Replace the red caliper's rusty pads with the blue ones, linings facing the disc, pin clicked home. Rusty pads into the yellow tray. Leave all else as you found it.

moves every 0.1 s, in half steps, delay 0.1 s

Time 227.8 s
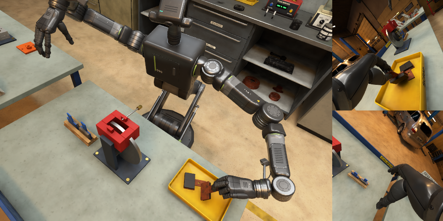C549 R408611419500600500450500413096t515488623i521606624m504606625r487607622l472604602e400607502 L568686315450586506586550489000t515459624i524446626m507446625r490458556l478458551e626650381

L499508504t506460476i495521489m498519489r500499500
L501512504t502485494i498508497m499507497
L508520504501502502500t500501500i500499500m500499500r500501500
L512526504t500501500i500499500r500501500
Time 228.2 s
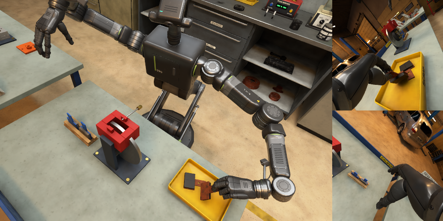C549 R408611419500600500450500413096t515488623i521606624m504606625r487607622l472604602e400607502 L568687315450586506586550489000t515460624i523446626m506445625r490457556l478458551e625651380

L518530503501500504500t500501500i500498500m500498500
L519524500501500504500t500500499i500498500m500497500e493522498
L523516499499500504500t500505499i500495500m500494500r500500501l500501501e492522496
L527508499499500504500t500510499i500489499m500489500r500502503e492520496
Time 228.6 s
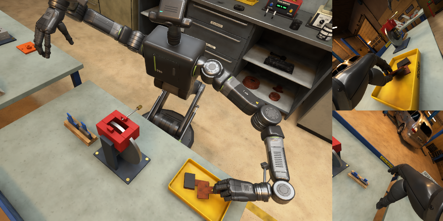C549 R408611419500600500450500413096t515488623i521606624m504606625r487607622l472604602e400607502 L572693315447585507584553489006t515464625i524443626m506443625r490458556l478458551e624654380

L529498499t500510499i500489499m500492500r500501506l501502505e495510497
L529490499t500508499i500495499m500497500l501501504e494508496
L529486499i500501500r500500503l501502504e494506494
L527488499t500499500r500500502l500500504
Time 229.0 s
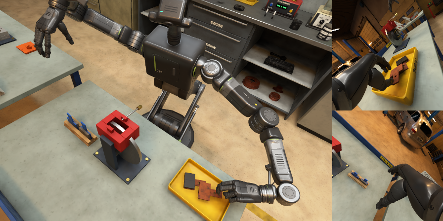C549 R408611419500600500450500413096t515488623i521606624m504606625r487607622l472604602e400607502 L577693314446584507583555489026t515474623i524433625m506435625r490460562l479460555e623656380

L517492501t500497501r500500502l500500504
Lt500496501r500500502
Lr500500502
Lr500500502
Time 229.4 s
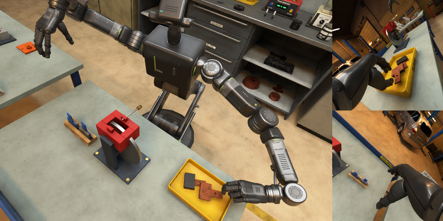C549 R408611419500600500450500413096t515488623i521606624m504606625r487607622l472604602e400607502 L580692314446584507583555489022t515472624i524435625m506435625r490460564l478461559e623656380

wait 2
L499496503
L497496503
hold
L497496503
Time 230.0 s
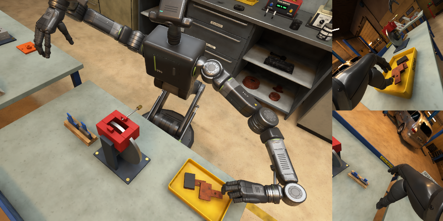C549 R408611419500600500450500413096t515488623i521606624m504606625r487607622l472604602e400607502 L580692314446584507583555489021t515471624i524435625m506435625r490460566l479461560e623656380

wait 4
Ri501500500r500492501l500499501
Ri502500500m501500500r500462496l502480507
Rm502500500r502437471l505448498
Ri502500500m502500500r502445450l507437472
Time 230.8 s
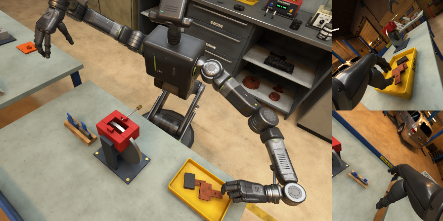C549 R408611419500600500450500413096t515488623i522605624m504606625r487583622l473593607e400607502 L580692314446584507583555489021t515471624i524435625m506435625r490460566l479461560e623656380

Rr502471451l505457452
Rr501494471l503484462
Rl500499483
Rr501501497l500501495
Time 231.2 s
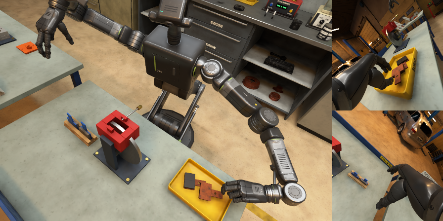C549 R408611419500600500450500413096t515488623i524605624m506606625r490540568l479538564e400607502 L580692314446584507583555489021t515471624i524435625m506435625r490460566l479461560e623656380

R499510498t500505501i500492501m500494500r500501498l500501496 L499486503501500496500
R497530491500502500500t500511501i500486501m500489500 L499466503499500490500
R495556478500504500500t500511501i500486501m500488500 L497440503496500482500
R494576468500506500500t500513500i500489500m500488500 L497424503497500478500
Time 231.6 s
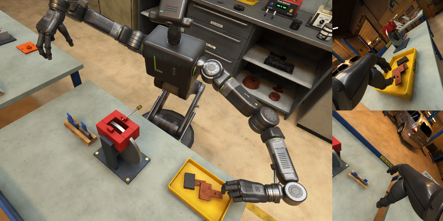C549 R407615417500600500449500414086t515495624i524595626m506599625r490540566l478539560e399609501 L580688314450586507585551489021t515471624i524435625m506435625r490460566l479461560e625653380

R494590462500508500500t500512500i500489500m500488500 L496424501497500478500
R494600458500508500500t500513500i500489500m500488500 L496438501498500482500
R494602458498508501500t500513500i500489500m500488500e491526486 L497460503498500488500
R494602458498508501500t500512500i500488500m500488500e492522484 L499480503
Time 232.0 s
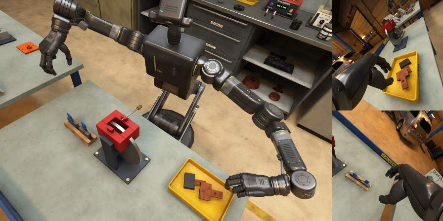C549 R406633409500600501445501416057t515510624i524581626m506584625r490540566l478539560e396615499 L580675314462592505592538488021t515471624i524435625m506435625r490460566l479461560e625648380

R494602458498508501500t500510500i500488500m500488500
R496602457498508501500t500509500i500489500m500488500
R495602460498508501500t500509500i500494500m500493500
R495600466499508498500t500508500i500496500m500495500
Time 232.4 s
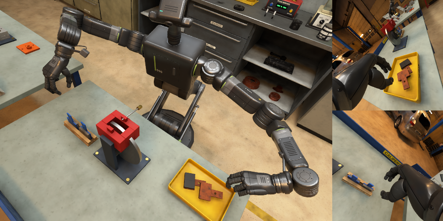C549 R405654400500600500441500420031t515522624i524567626m506569625r490540566l478539560e395620493 L580674314463593505592537488021t515471624i524435625m506435625r490460566l479461560e625648380

R496588476t500503500m500497500
R497574486m500499500 L499496504
R501550496498502501500t500506499i499496499m500496499r500500499l501500499
R500534500t500502500i500500499m500499500r500500501l501500500
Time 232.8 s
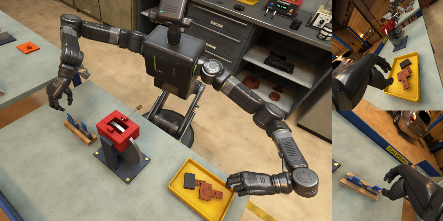C549 R405671395500600500438501421023t515527624i524565626m506566625r490540566l478539560e394625490 L580674314463593505592537488021t515471624i524435625m506435625r490460566l479461560e626648380

R499520503i500501500r500500501e499504498
R499510503r500500501e500498500
R499504503
hold
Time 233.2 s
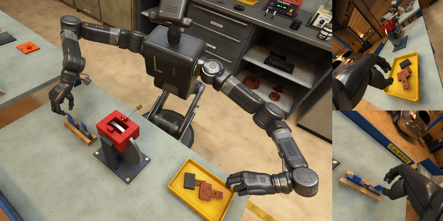C549 R405675395500600500438500422020t515529624i524565626m506565625r490540566l479539560e394626490 L580674314463593505592537488021t515471624i524435625m506435625r490460566l479461560e626648380

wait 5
R499498504
hold
hold
R499496503
hold
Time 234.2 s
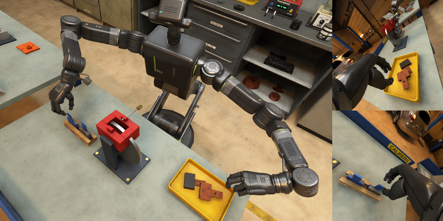C549 R405675395500600500438500422020t515529624i524565626m506565625r490540566l479539560e394626490 L580674314463593505592537488021t515471624i524435625m506435625r490460566l479461560e626648380

hold
R499512503
R499526503
R499534503500498500500
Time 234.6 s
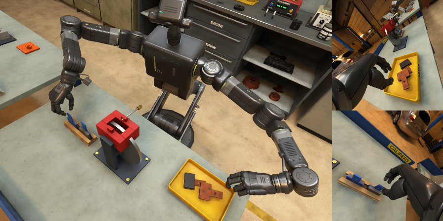C549 R405677395500600500438500422020t515529624i524565626m506565625r490540566l479539560e394627490 L580674314463593505592537488021t515471624i524435625m506435625r490460566l479461560e626648380

R499532503
R499528503
R499524503
R499512503
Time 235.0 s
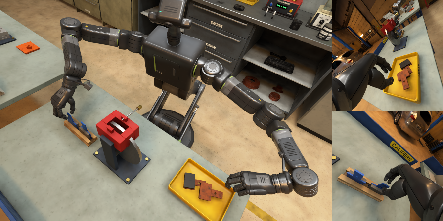C549 R404683395500600500438500421020t515529624i524565626m506565625r490540566l479539560e393629490 L580674314463593505592537488021t515471624i524435625m506435625r490460566l479461560e626648380

hold
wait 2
Rt500505500i500494500m500495500
hold
Rt500505500i500494500m500495500
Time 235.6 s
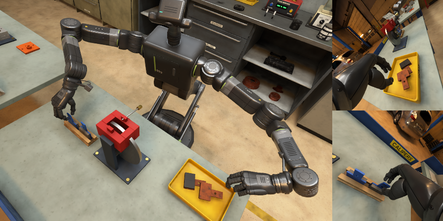C549 R404684395500600500438500421016t515531624i524563626m506563626r490540566l479539560e393629490 L580674314463593505592537488021t515471624i524435625m506435625r490460566l479461560e626648380

Rt500505500i500494500m500495500
Rt500504500i500494500m500495500
Rt500504500i500494500m500495500
Rt500505500i500494500m500494500
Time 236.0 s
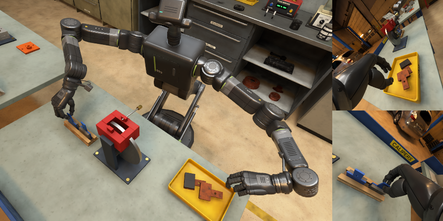C549 R404684395500600500438500421004t515537625i524555626m506556626r490540566l479539560e393629490 L580674314463593505592537488021t515471624i524435625m506435625r490460566l479461560e626648380

Rt500501499i500498499m500499499
Rt502521491i497489495m500491495r500500498l500500499
Rt506540477i494480489m499483488r500500497l500500497
Rt509550465i493474485m498476484
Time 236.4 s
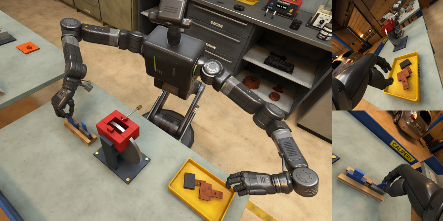C549 R404684395500600500438500421000t515538624i524553626m506554625r490540565l479539559e393629490 L580674314463593505592537488021t515471624i524435625m506435625r490460566l479461560e626648380

R501498502t508548466i493474485r500500497l501500497
Rr500500497l501501497
Ri493473484
Rr500500497l500500498
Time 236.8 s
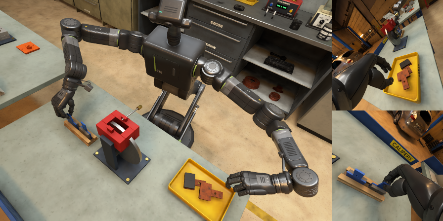C549 R404684395500600500438500421000t515540623i524553625m506553624r490540562l479540555e393629490 L580674314463593505592537488021t515471624i524435625m506435625r490460566l479461560e626648380

Rl500500498
Rr500501497l500500498
R499494503
R499478503r500501498l500501498
R499458503
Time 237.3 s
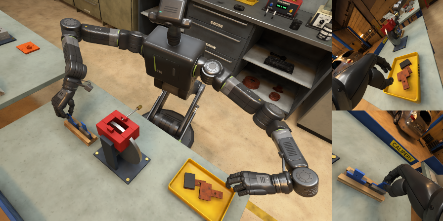C549 R404684395500600500438500421000t515540623i524553625m506553624r490541558l479540553e393629490 L580674314463593505592537488021t515471624i524435625m506435625r490460566l479461560e626648380

R501438502
R501428504r500501499l500501499
R501408502e506462498
R502396499e510458492
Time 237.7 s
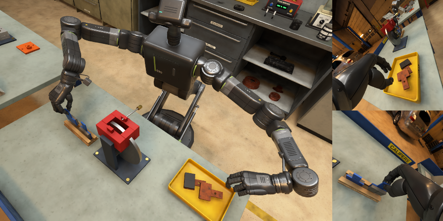C549 R405672395500600500438500421000t515540623i523553625m506554625r490542557l478541551e394624490 L580674314463593505592537488021t515471624i524435625m506435625r490460566l479461560e626648380

R514384491m498476484r499501499e513452483
R530386484499500498500e517450469
R546394472497500497500e522446459
R556396465497500497500
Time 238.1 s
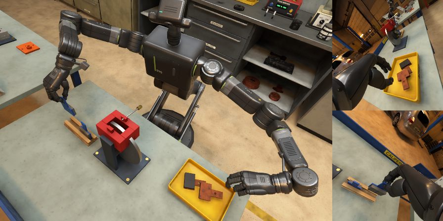C549 R408651392501600499438500421000t515540623i523553625m506554625r490543556l478542551e397614485 L580674314463593505592537488021t515471624i524435625m506435625r490460566l479461560e626648380

R559404461497500497500
R561404461496500495500
R561404461496500495500
R563404460496500495500
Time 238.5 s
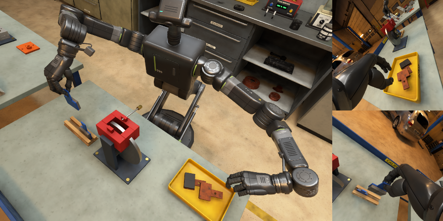C549 R420632384504600497438500421000t515540623i523553625m506554625r490543556l478542551e404604474 L580674314463593505592537488021t515471624i524435625m506435625r490460566l479461560e626648380

R566408459497500497500
R571418455496500495500
R580432448496498495500
R585448444494498494500
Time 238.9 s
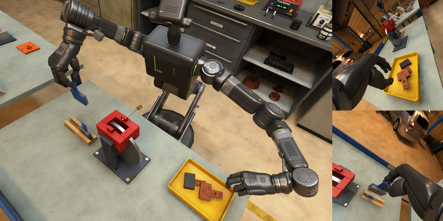C549 R434615375507600495438500421000t515540623i523553625m506554625r490543556l478542551e415595462 L580674314463593505592537488021t515471624i524435625m506435625r490460566l479461560e626648380

R592466440494500494500e568472439
R594480439494500494500
R594494439494500494500
R587506444494500494500
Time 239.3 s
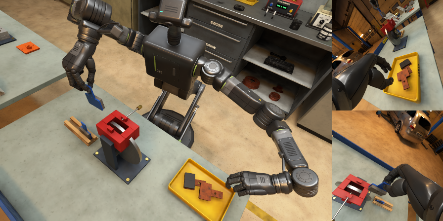C549 R453609362511599492439500421000t515540623i523553625m506554625r490543556l478542551e429591450 L580674314463593505592537488021t515471624i524435625m506435625r490460566l479461560e626648380

R562526458496500495500
R536540475497500497500
R515540493
R504528501
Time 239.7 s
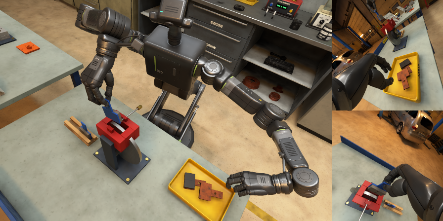C549 R465615354513599490439500421000t515540623i523553625m506554625r490543556l478542551e433593444 L580674314463593505592537488021t515471624i524435625m506435625r490460566l479461560e626648380

R499514504
R499508504
hold
Rt510546467
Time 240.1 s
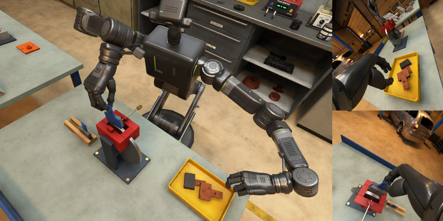C549 R465619354513598489439500421000t515540623i523553625m506554625r490543556l478542551e432594444 L580674314463593505592537488021t515471624i524435625m506435625r490460566l479461560e626648380

R499496503
hold
hold
R499498504
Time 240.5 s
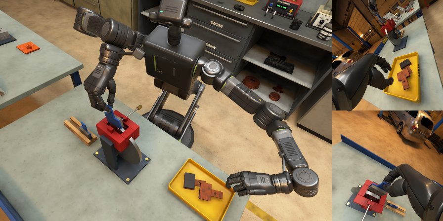C549 R465619354514598489439500421000t515540623i524553625m506553624r490543556l478542551e432594444 L580674314463593505592537488021t515471624i524435625m506435625r490460566l479461560e626648380

R497504503499502498500
R497508503
R496508501499502498500
R497508503499502498500
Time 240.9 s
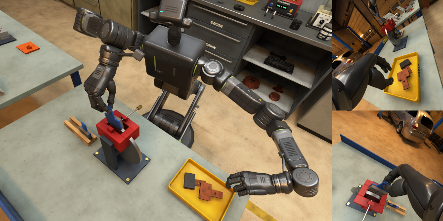C549 R465621354514598489438500421000t515540623i524553625m506553624r490543556l478542551e431595444 L580674314463593505592537488021t515471624i524435625m506435625r490460566l479461560e626648380

R495508504499504498500
R495508504499504498500
R494506502497504499500
R494508502
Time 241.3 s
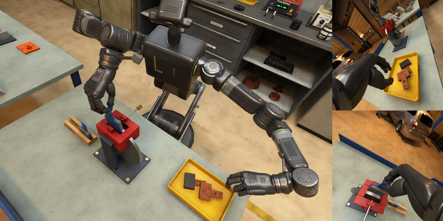C549 R464623353515598488437501423000t515540623i524553625m506553624r490543556l478542551e430596444 L580674314463593505592537488021t515471624i524435625m506435625r490460566l479461560e626648380

R492506503499502498500
R491502503
R490498501
R489496499
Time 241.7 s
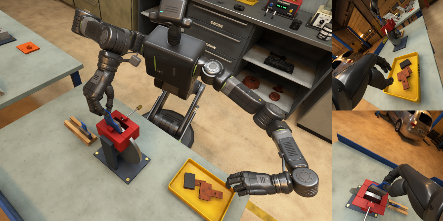C549 R463625353516598488436501424000t515540623i524553625m506553625r490543556l478542551e429597444 L580674314463593505592537488021t515471624i524435625m506435625r490460566l479461560e626648380

R493498498501500504500
R499498496504500507500
R506498494508500510500
R508500493508500510500
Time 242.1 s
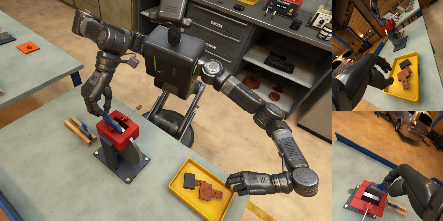C549 R462625352513599490436501423000t515540623i524553625m506554625r490543556l478542551e432597442 L580674314463593505592537488021t515471624i524435625m506435625r490460566l479461560e626648380

R509500495506500511500
R507502496505500509500
R507502496505500509500
R507502496505500509500
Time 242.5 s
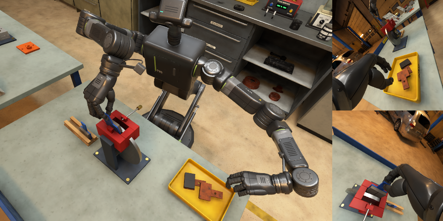C549 R463626350506600495436500423000t515540623i524553625m506554625r490543556l478542551e436596439 L580674314463593505592537488021t515471624i524435625m506435625r490460566l479461560e626648380

R508504497504500507500
R506506500504500505500
hold
R501502502
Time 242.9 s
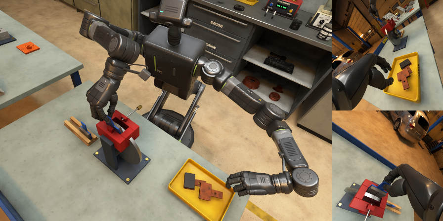C549 R465627350502600498436500423000t515540623i524553625m506554625r490543556l478542551e439596437 L580674314463593505592537488021t515471624i524435625m506435625r490460566l479461560e626648380

hold
R499498503
R496496501
hold
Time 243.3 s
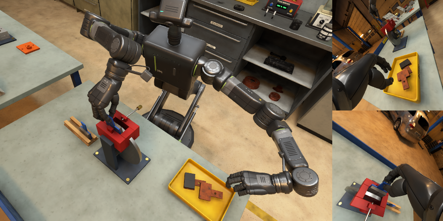C549 R465628350502600498436500423000t515540623i523553625m506553625r490543556l478542551e439596437 L580674314463593505592537488021t515471624i524435625m506435625r490460566l479461560e626648380

hold
hold
hold
R494494502497502499500
R492480507494502494500
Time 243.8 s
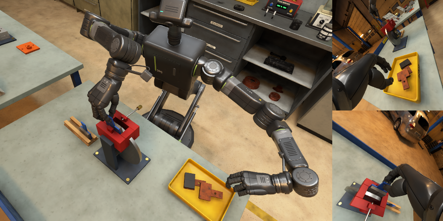C549 R465628350502600498436500423000t515540623i523553625m506553625r490543556l478542551e439596437 L580674314463593505592537488021t515471624i524435625m506435625r490460566l479461560e626648380

R489466512489502487500
R489460516486500484500t508546468
R492468520486500484500
R495478516489500487500
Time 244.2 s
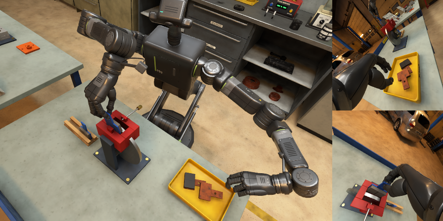C549 R464622351510599491435500424000t515540623i524553625m506554625r490543556l478542551e434595442 L580674314463593505592537488021t515471624i524435625m506435625r490460566l479461560e626648380

R495488510494500489500
R497492505496500495500
R497496505499500496500
hold
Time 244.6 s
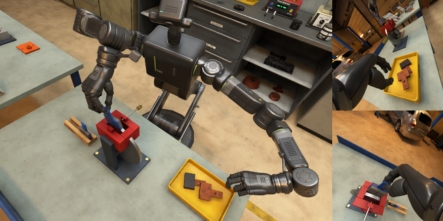C549 R463621353516598487435500424000t515540623i524553625m506554625r490543556l478542551e431595444 L580674314463593505592537488021t515471624i524435625m506435625r490460566l479461560e626648380

hold
hold
hold
R499498503
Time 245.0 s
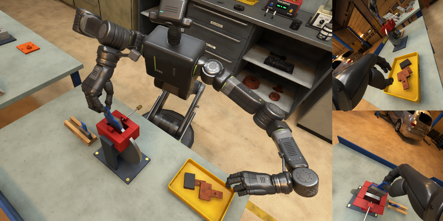C549 R463621353516598487435501424000t515540623i524553625m506554625r490543556l478542551e431596444 L580674314463593505592537488021t515471624i524435625m506435625r490460566l479461560e626648380

R501502502500502500500
R501508502501502502500
R501510502501502502500
R498508501503502501500
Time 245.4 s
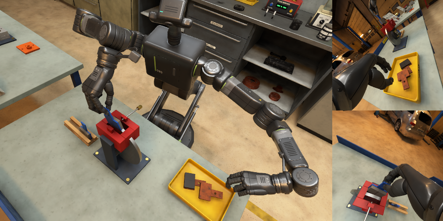C549 R463622353515598488435501424000t515540623i524553625m506554625r490543556l478542551e431596443 L580674314463593505592537488021t515471624i524435625m506435625r490460566l479461560e626648380

R498508501503504501500
R496508501
R496508501
R492502501500502500500
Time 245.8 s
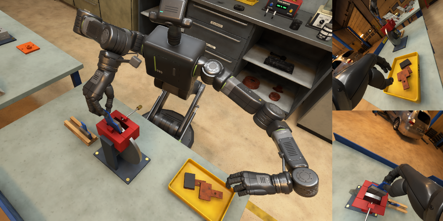C549 R463624352514598489433501426000t515540623i524553625m506554625r490543556l478542551e431597442 L580674314463593505592537488021t515471624i524435625m506435625r490460566l479461560e626648380

R490500501
R490498501501500502500
R491498499
R497498497504500505500t509545469i492472483m498475483
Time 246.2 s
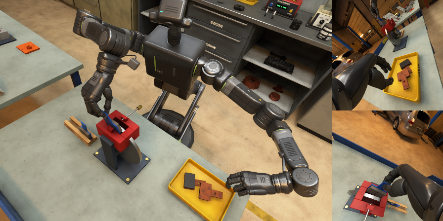C549 R461625352514598489433501426000t515540623i524553625m506554625r490543556l478542551e431597442 L580674314463593505592537488021t515471624i524435625m506435625r490460566l479461560e626648380

R503500495507500508500
R507500496508500510500
R507500496505500509500
R507500496505500509500
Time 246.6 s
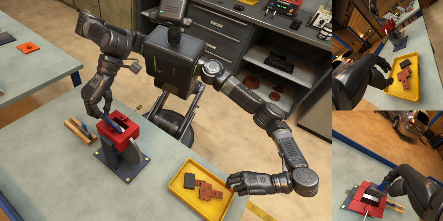C549 R462626350509599494433501426000t515540623i524552625m506554625r490543556l478542551e435596439 L580674314463593505592537488021t515471624i524435625m506435625r490460566l479461560e626648380

R507500496505500509500
R507502496507500508500
R507502496505502509500
R506504498
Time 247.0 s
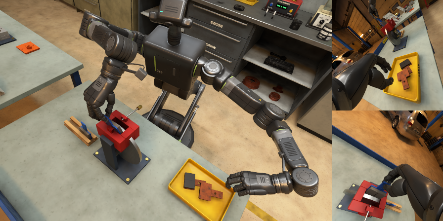C549 R463627349503600498433501426000t515540623i524552625m506554625r490543556l478542551e440596436 L580674314463593505592537488021t515471624i524435625m506435625r490460566l479461560e626648380

R504506501501500504500
R501506502
R496496501500500500500
R494496500
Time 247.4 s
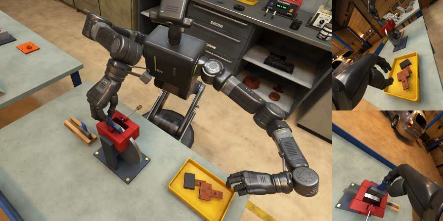C549 R465627349501600499433500426000t515540623i524552625m506554625r490543556l478542551e442596436 L580674314463593505592537488021t515471624i524435625m506435625r490460566l479461560e626648380

hold
hold
hold
hold
R492484509494500494500
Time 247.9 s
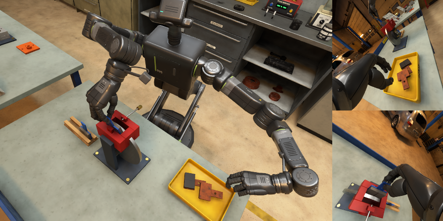C549 R464627349501600499433500426000t515540623i524552625m506554625r490543556l478542551e442596436 L580674314463593505592537488021t515471624i524435625m506435625r490460566l479461560e626648380

R491472516489500487500
R490466520486500484500
R492472520489500485500
R494480515492498488500
